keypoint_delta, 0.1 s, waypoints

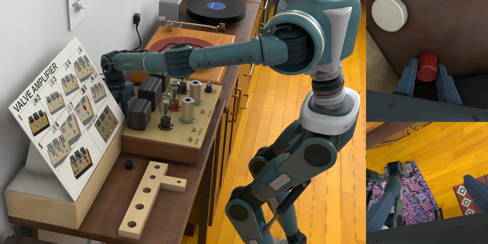R 412 776 2104, 0 100 0, 41 0 91, 110. L -164 1058 1596, 12 98 -12, 68 0 73, 29. Base. Camera 1848, 2 55 83, 100 -4 0

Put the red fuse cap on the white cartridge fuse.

R500500500 L500494499480501481519501523 B499500501
